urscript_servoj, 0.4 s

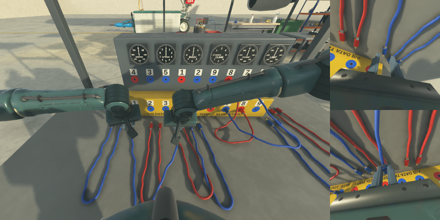R joints 105 22 -113 111 71 -69 95, 473 -51 55, 42 0 -91, 1 100 0, 14. L joints 92 40 -97 116 64 -86 95, 476 154 66, 40 13 -91, -30 96 0, 28. Torso joints 356. Base. Head 0 40. Camera 115 0 444, 77 0 -64, 0 -100 0
servoj([1.8336, 0.3848, -1.9800, 1.9294, 1.2309, -1.1964, 1.6529]) # right
rq_move(224) # right
servoj([1.5975, 0.6958, -1.6883, 2.0218, 1.1101, -1.5081, 1.6606]) # left
rq_move(190) # left
set_torso([0.356])
set_base([0.000, 0.000, 0.0000])
set_head([0.0012, 0.6906])

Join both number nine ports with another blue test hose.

servoj([1.8322, 0.3831, -1.9805, 1.9262, 1.2320, -1.1962, 1.6512]) # right
rq_move(255) # right
servoj([1.5745, 0.6947, -1.6948, 2.0022, 1.0886, -1.4873, 1.6694]) # left
set_base([0.000, 0.000, -0.0001])
set_head([-0.0005, 0.6899])
